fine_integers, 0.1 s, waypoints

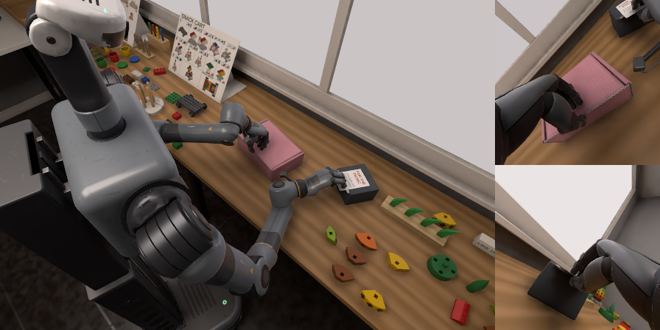R 651 -119 882, 80 -29 -52, 50 -17 85, 2, tips 17 36 124, 24 55 125, 6 54 126, -13 53 121. L 481 157 890, -7 0 -100, -100 -5 7, 22, tips 18 -30 123, 25 -67 124, 6 -68 124, -15 -71 121. Base. Camera 78 -450 1710, 32 53 -79, 86 -52 0
65058,-11927,88162,18023,12775,7061,177,1675,3610,12378,2416,5467,12503,560,5408,12555,-1308,5282,12112,48084,15666,89043,22404,-21292,-820,2160,1750,-2950,12264,2534,-6701,12440,560,-6821,12438,-1469,-7052,12105,0,0,0

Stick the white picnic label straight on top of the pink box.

65081,-11953,88056,18081,12829,7062,0,1726,4252,12175,2416,5223,12354,560,5170,12390,-1328,5050,12106,48019,15726,88978,22403,-21292,-816,3028,1712,-2326,12401,2547,-7025,12502,560,-6993,12495,-1521,-7125,12110,-5,0,-6
